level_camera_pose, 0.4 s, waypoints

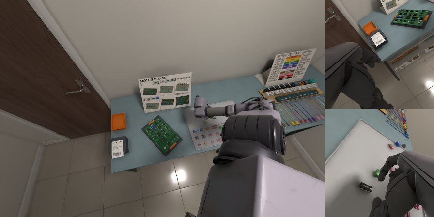R 349 857 439, 0 100 0, 100 0 3, 19, tips 15 23 109, 23 70 110, 5 43 74, -11 40 66, -27 38 59. L -289 566 -236, 18 97 -17, 14 -20 -97, 96, tips 15 12 123, 26 -105 124, 5 -106 125, -16 -106 122, -40 -102 103. Base. Head -64 60. Camera 935, 0 87 50, 100 0 0
R587714360500600500600500503019t500500500i500500500m500500500r500500500l500500500 L428642191518597483514480403096t500500500i500500500m500500500r500500500l500500500 B500500500 E500500

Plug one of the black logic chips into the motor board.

R595722361500600500600500500019i500499500r500501499
